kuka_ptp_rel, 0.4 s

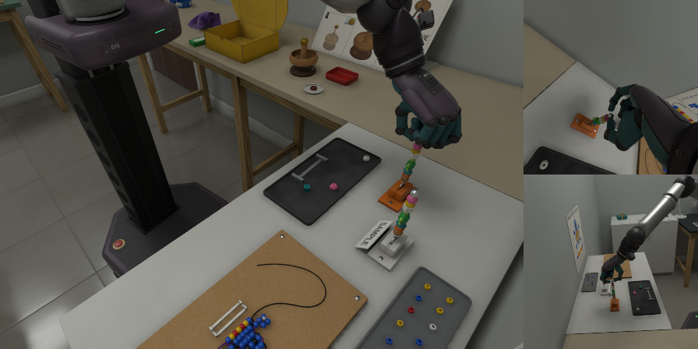R joints 2 70 36 56 -75 39 63, 776 147 136, 0 0 -100, 99 -15 0, 5, tips 14 32 106, 23 61 108, 6 44 70, -10 41 62, -21 40 56. Torso joints 766. Camera 842 -355 477, -48 55 -68, 78 63 -4

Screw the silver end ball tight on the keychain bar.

GRIP(0.0)
SET_thumb({thumb_x 1.9, thumb_y 7.7, thumb_z -2.0})
SET_index({index_x -2.1, index_y -9.3, index_z -2.5})
